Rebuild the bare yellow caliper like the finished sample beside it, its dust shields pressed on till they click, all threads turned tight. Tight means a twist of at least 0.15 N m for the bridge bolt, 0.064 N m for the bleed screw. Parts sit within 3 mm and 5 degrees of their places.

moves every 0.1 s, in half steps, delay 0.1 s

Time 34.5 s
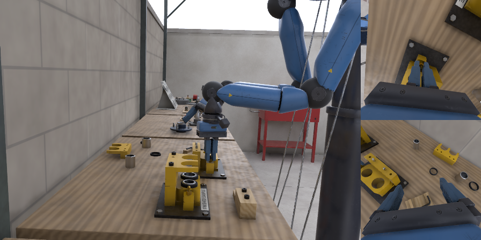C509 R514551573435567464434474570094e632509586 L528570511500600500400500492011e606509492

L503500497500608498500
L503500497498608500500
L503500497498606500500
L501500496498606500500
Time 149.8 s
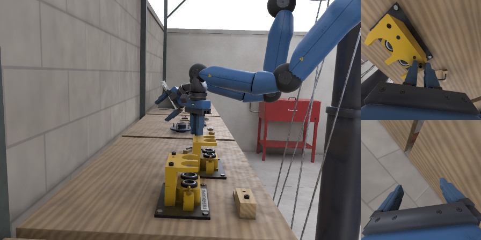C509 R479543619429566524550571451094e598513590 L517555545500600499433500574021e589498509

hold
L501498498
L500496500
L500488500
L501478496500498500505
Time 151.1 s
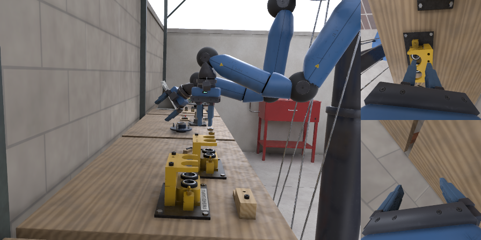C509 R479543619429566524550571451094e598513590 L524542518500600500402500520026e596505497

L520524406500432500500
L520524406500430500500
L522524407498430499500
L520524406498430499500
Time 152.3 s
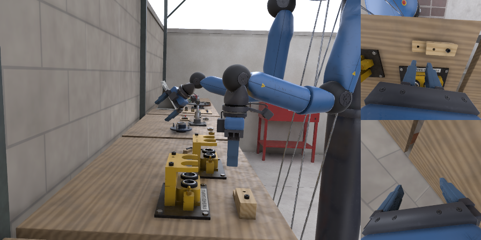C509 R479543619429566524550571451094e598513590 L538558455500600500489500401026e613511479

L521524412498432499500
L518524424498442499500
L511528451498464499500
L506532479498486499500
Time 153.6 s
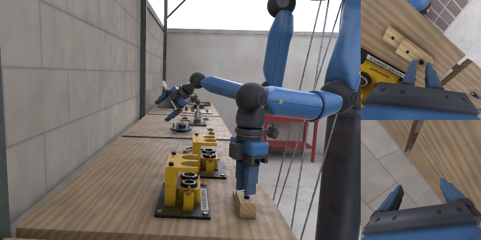C509 R479543619429566524550571451094e598513590 L543570435500600500540500408026e613510474

L504518501500498500500
L502510501
L500504500
hold
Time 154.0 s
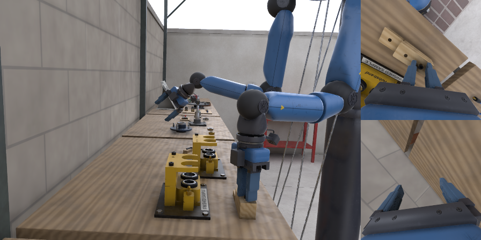C509 R479543619429566524550571451094e598513590 L544573435500600500541500409026e614511474

L500498500500500500475
hold
hold
hold
hold
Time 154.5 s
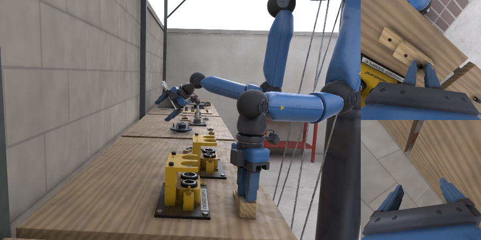C509 R479543619429566524550571451094e598513590 L544573435500600500541500409016e614511474

hold
L500500500
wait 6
L500486500
L499468502
L499450502
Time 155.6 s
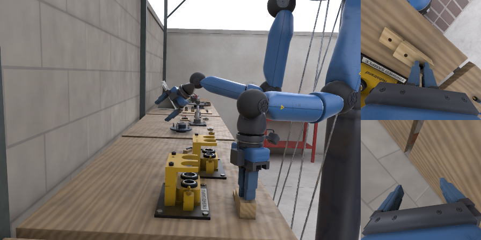C509 R479543619429566524550571451094e598513590 L544572435500600500541500409012e614511474

L499438504500498500500
L492442525499484504500
L483452551498468506500
L474458576499450510500
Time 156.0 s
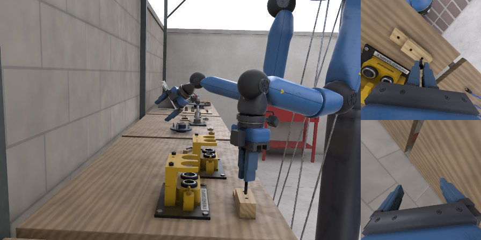C509 R479543619429566524550571451094e598513590 L543560438498600499546500411012e614511475

L469462589500438515500
L467464595503432513500
L465464594507430512500
L467466595512430511500
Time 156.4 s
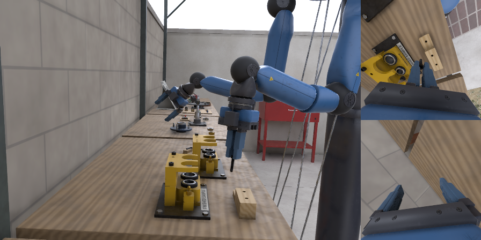C509 R479543619429566524550571451094e598513590 L536551456491599496579505439012e616512480

L467466595514430510500
L467464597515430506500
L469464597514430502500
L471466596513428497500
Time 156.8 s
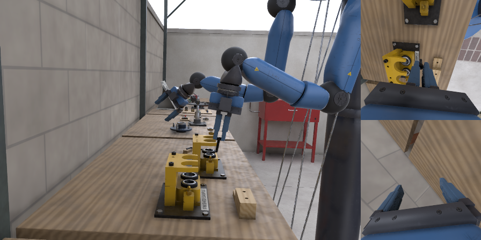C509 R479543619429566524550571451094e598513590 L529543477485599498598514489012e613511484

L471468598514426493500
L471474598513426491500
L471486596509426488500
L475512591505426487500
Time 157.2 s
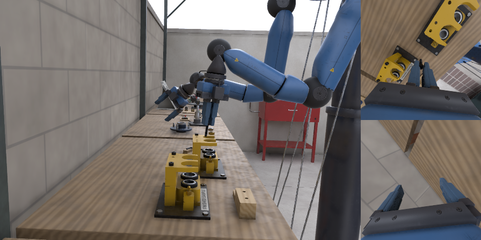C509 R479543619429566524550571451094e598513590 L522537499490599500590509543012e602508490

L477534581503430488500
L485540558500446492500
L491534533499466496500
L497522512501484498500
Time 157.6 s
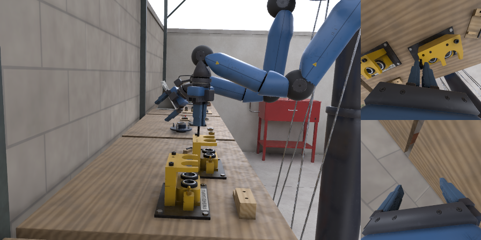C509 R478543619429566524550571451094e598513590 L517542516499600499559501581012e593503497

hold
hold
hold
hold
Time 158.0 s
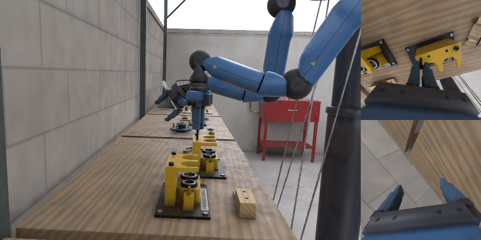C509 R479543619429566524550571451094e598513590 L517545518500600500553500585012e592502497

hold
L500510500
L500520500
L500528500
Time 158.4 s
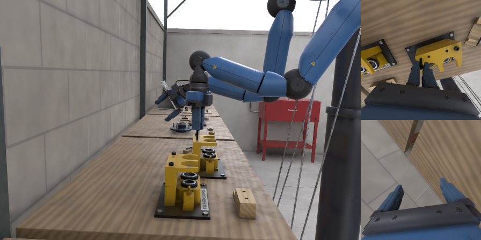C509 R479543619429566524550571451094e598513590 L517546518500600499553500585012e592502497

L502532501
L502532501
L500526500
L500514500
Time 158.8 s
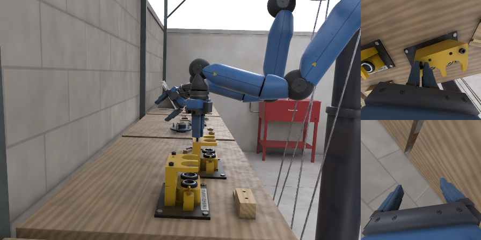C509 R479543619429566524550571451094e598513590 L517553518500600499553500585012e593503497

hold
hold
L502504501500544500500
L502504501500590500500
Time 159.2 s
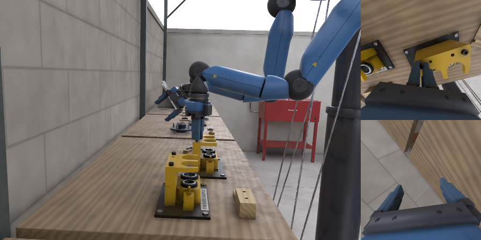C509 R479543619429566524550571451094e598513590 L517554518500600500553500585011e593503497

L502504501500608500500
L502504501500610500500
L502504501500608500500
L502504501501608498500
